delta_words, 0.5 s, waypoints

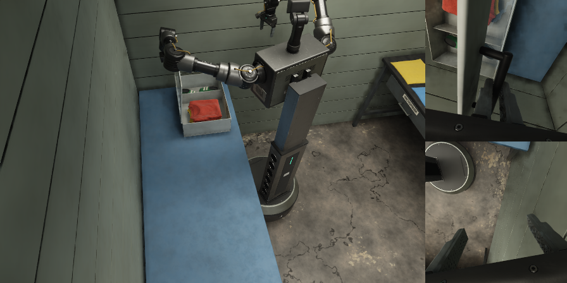R 359 1251 1857, 0 100 0, -57 0 82, 91. L -252 1328 1610, 7 96 28, -98 12 -16, 12. Base. Camera 1772, 0 80 60, 100 0 0

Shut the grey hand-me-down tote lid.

R right 0 L right 64 down 5 away 11 tipnear 1 tipleft 5 close 3 B500500500
